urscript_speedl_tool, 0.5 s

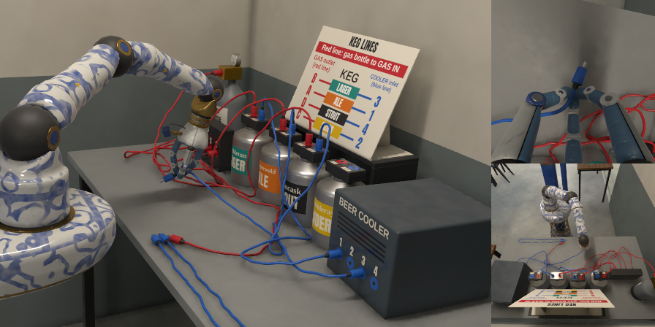R -143 627 1674, -29 96 -1, -7 -1 100, 2, tips 0 -11 147, 8 7 145, -3 3 147. Base. Camera 1478, 2 33 94, 100 -6 0

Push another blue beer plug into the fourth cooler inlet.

speedl(in_tool([0.001, 0.000, -0.021, 0.00, 0.00, 0.00]), a=5)
rq_move(255)
set_thumb([0.000, 0.000, 0.000])
set_index([0.000, 0.000, 0.000])
set_middle([0.000, 0.000, 0.000])
set_base([0.000, 0.000, 0.000])
